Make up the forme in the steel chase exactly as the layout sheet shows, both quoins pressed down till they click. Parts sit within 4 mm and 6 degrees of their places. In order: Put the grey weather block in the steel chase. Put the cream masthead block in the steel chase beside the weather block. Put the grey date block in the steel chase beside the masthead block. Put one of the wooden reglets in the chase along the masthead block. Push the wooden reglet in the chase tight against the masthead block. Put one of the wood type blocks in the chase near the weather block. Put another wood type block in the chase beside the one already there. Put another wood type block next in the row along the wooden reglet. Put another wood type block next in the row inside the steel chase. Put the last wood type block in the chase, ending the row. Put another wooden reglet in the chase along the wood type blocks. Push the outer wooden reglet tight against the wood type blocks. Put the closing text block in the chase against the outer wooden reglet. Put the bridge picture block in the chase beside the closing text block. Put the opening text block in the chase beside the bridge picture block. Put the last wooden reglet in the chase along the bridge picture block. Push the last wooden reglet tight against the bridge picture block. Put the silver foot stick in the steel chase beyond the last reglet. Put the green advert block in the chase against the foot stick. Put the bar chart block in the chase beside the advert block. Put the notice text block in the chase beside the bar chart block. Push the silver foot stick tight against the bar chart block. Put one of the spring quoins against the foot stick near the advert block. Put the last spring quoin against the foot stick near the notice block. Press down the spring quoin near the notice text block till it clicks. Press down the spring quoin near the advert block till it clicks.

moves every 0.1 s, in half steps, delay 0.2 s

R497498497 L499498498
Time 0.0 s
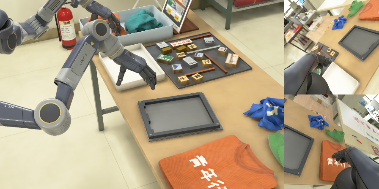C537 R486688518500600500600500495096t515488623i521606624m504606625r487607622l472604602e428674457 L451689614500600500400500505096t515512623i521394624m504394625r487393622l472396602e372690636

hold
Li501500500r500511501l500502501
Li502500500m501500500r500542494l502524507
Li502500500m502500500r502564467l506554496
Lr503551448l507561468
Lr502522455l504538454
Lr501503476l502512463
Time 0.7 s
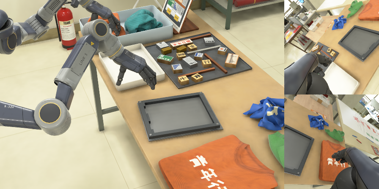C537 R486688518500600500600500495096t515488623i521606624m504606625r487607622l472604602e428674457 L451689614500600500400500505096t515512623i523394624m505394625r488449603l476437606e372690636

Ll500500483
Lt500499500i501502501m500501500r500501496l501500495
R492500490 L502506500t500491501i501512501m500509500r500500498l500500498
R485500478500504500500 L510516502500504500500t500489501i500514501m500512500
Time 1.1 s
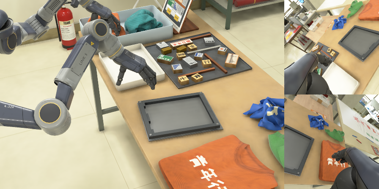C537 R486688518500600500600500495096t515488623i521606624m504606625r487607622l472604602e428674457 L451689614500600500400500505096t515512623i523394624m506394625r490460568l478461561e372690636

R471498458500506500500 L527536507500508500500t500485501i500512500m500512500
R458498436500508500500 L545558511500510500500t500488500i500510499m500512500
R448500424500512500500 L558574514500512498500t500487500i500511500m500512500
R447498419500512500500e485516433 L566582518500514498500t500493500i500505500m500511500e521530482
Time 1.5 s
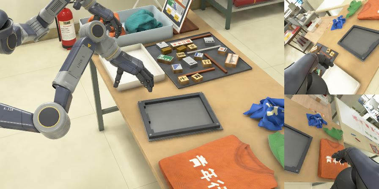C537 R482688512500600500600500492096t515488623i521606624m504606625r487607622l472604602e427677449 L456695616499600500400499509076t515498624i524409625m506407625r490460566l478461560e373695634

R445498419500512500500e480492419 L567588520502516499500t500494500i500504500m500505500e525524481
R445498421500512502500e474472410 L569590523502516499500t500496500i500502500e532522479
R445500421500510502500e465460407 L569588521500516498500t501487499i500507500m500504499r500500498l501499498e540518479
R445500421500512502500e457454405 L568588518500516498500t500497500i500502500m500503500r500500499l501499500e544512478
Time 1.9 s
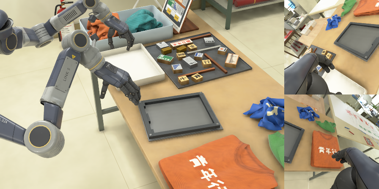C537 R470688494501600500599499483096t515488623i521606624m504606625r487607622l472604602e422676432 L471714621499600500402499520056t515488624i524418625m506418625r490460566l478461560e379700629

R445500419500512502500e448448409 L565584520500514498500t500502500i500499500m501500500r500500501
R445500419501512502500e437446413 L561576519500512498500r500500501l500500501
R445502421501512502500e427444419 L546558513501510496500
R445502421500510502500e414440422 L529538507503506497500t500502500
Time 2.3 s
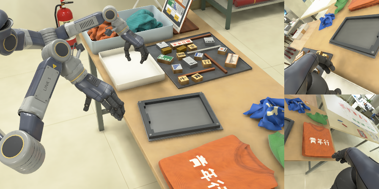C537 R459689477501600500597499474096t515488623i521606624m504606625r487607622l472604602e410666411 L486734625499600499405499531050t515485624i524420625m506420625r490460566l479461560e390701624

R443504421500510502500e408452431 L516518504502504499500
R445506421500512500500e411480442 L506502501
R447508421500512500500e412502448
R447508421500512502500e402494454
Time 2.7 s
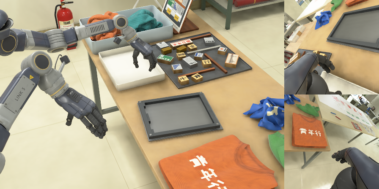C537 R447690460500600500594500466096t515488623i521606624m504606625r487607622l472604602e390657396 L492742627500600500407499536053t515487624i524419625m507419625r490460566l479461560e394701622

R446508423500512502500e397500459
R446510423500512500500e400520470
R446512423500510500500e397536475
R447514421500510500500e396540487
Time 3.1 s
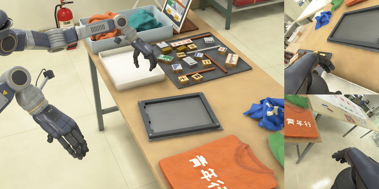C537 R435692443500600500590500457096t515488623i521606624m504606625r487607622l472604602e367658387 L492742627500600500407500536053t515487624i524419625m507419625r490460566l479461560e394701622

R446514423500512500500e396542496
R448514424500512500500e400550505
R448514424500512502500e409560511
R446514423500512502500e410554522
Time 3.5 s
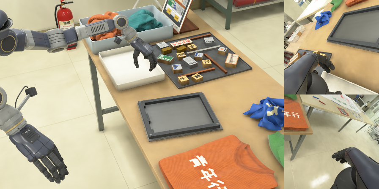C537 R423695426501600501586500450096t515488623i521606624m504606625r487607622l472604602e343669386 L492742627500600500407500536053t515487624i524419625m507419625r490460566l479461560e394701622

R448514424498510500500e416554531
R448514426498510500500e442582535
R455510438500510500500e480598532
R469508458500508502500e507580522 L498500500
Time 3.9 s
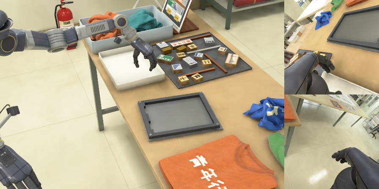C537 R412698409501600500582500443096t515488623i521606624m504606625r487607622l472604602e325685392 L492741627500600500407500536053t515487624i524419625m507419625r490460566l479461560e394701622

R483506475500504502500e513546513
hold
hold
hold
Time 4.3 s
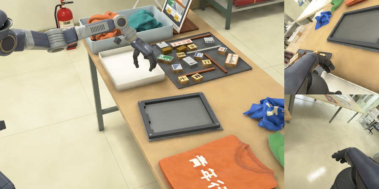C537 R406700400500600501579500439096t515488623i521606624m504606625r487607622l472604602e326696396 L492742627500600500407500536053t515487624i524419625m507419625r490460566l479461560e394701622

hold
hold
L498496500
R496498501
hold
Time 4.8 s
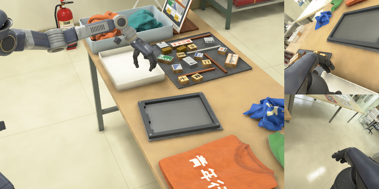C537 R406700400500600500579500439096t515488623i521606624m504606625r487607622l472604602e326696396 L492742627500600500407500536053t515487624i524419625m507419625r490460566l479461560e394701622

hold
R498500500
B502502500
B506506499
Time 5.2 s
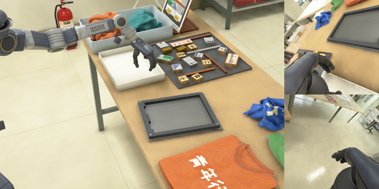C537 R406700400500600500579500439096t515488623i521606624m504606625r487607622l472604602e326696396 L492741627500600500407500536053t515487624i524419625m507419625r490460566l479461560e394701622

B511512498
B517519497
B522525496
B527530495
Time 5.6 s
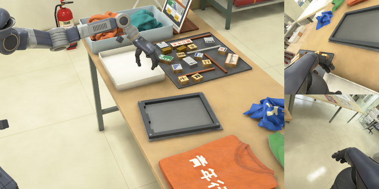C537 R410700404500600501579500439096t515488623i521606624m504606625r487607622l472604602e331696401 L497741630500600501407500536053t515487624i524419625m507419625r490460566l479461560e400701626

B532534494
B536539493
B539543493
B541545492
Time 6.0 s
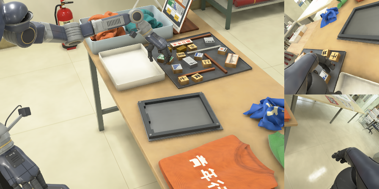C537 R423700418500600500578500437096t515488623i521606624m504606625r487607622l472604602e343696416 L514741642500600501408500538053t515487624i524419625m507419625r490460566l479461560e417701640

B544547492
B546550492
B546551491
L498500501 B546550491
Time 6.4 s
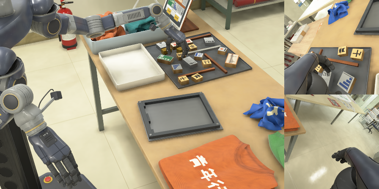C537 R441700436500600500576500435096t515488623i521606624m504606625r487607622l472604602e361696436 L538741658500600501408500540053t515487624i524419625m507419625r490460566l479461560e440701658

B546549492
B544548492
B542546492
B540544493
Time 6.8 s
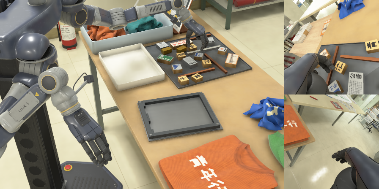C537 R461700454500600500574500433096t515488623i521606624m504606625r487607622l472604602e380696456 L563742674500600500410500543053t515487624i524419625m507419625r490460566l479461560e465701676

B536540493
B532535494
B528531495
B524526496
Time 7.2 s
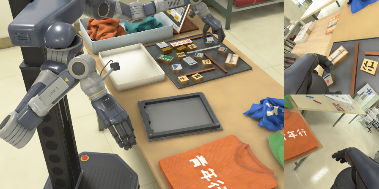C537 R477699469500600500573500432096t515488623i521606624m504606625r487607622l472604602e396696472 L584742686500600500411500545053t515487624i524419625m507419625r490460566l479461560e486701690

B518520496
B513514497
B507508499
hold
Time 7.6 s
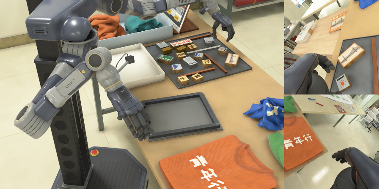C537 R485700477500600500572500431096t515488623i521606624m504606625r487607622l472604602e405696481 L595742692500600500411500546053t515487624i524419625m507419625r490460566l479461560e497701698

hold
hold
hold
hold
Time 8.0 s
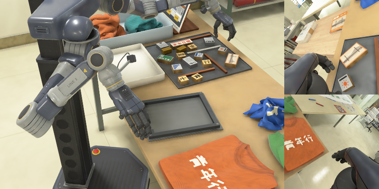C537 R485700477500600500572500431096t515488623i521606624m504606625r487607622l472604602e405696481 L595741693500600500411500546053t515487624i524419625m507419625r490460566l479461560e497701698

hold
L498498500
hold
hold
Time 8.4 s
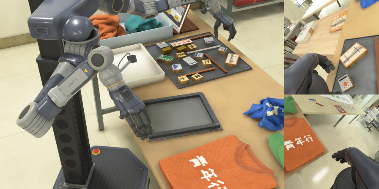C537 R486700477500600500572500431096t515488623i521606624m504606625r487607622l472604602e406696481 L595741693500600500411500546053t515487624i524419625m507419625r490460566l479461560e498701698

hold
L500510500
L500526498
L501546496
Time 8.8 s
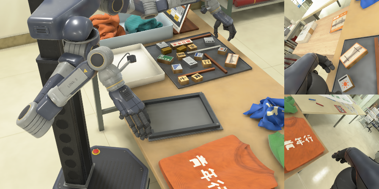C537 R485700477500600500572500431096t515488623i521606624m504606625r487607622l472604602e406696481 L595742693500600500411500546053t515487624i524419625m507419625r490460566l479461560e498701698

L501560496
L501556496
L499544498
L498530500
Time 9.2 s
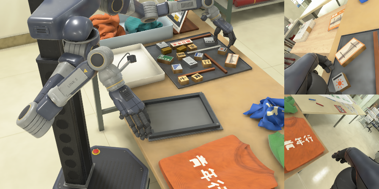C537 R485700477500600500572500431096t515488623i521606624m504606625r487607622l472604602e406696481 L596754692500600500411500546053t515487624i524419625m507419625r490460566l479461560e498705695

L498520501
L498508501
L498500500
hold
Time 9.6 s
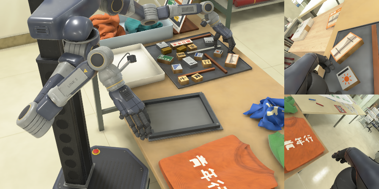C537 R485700477500600500572500431096t515488623i521606624m504606625r487607622l472604602e406696481 L596759692500600500411500546053t515487624i524419625m507419625r490460566l479461560e498707693

hold
L498488500
L498476500
L498462501
L498452501e501480515
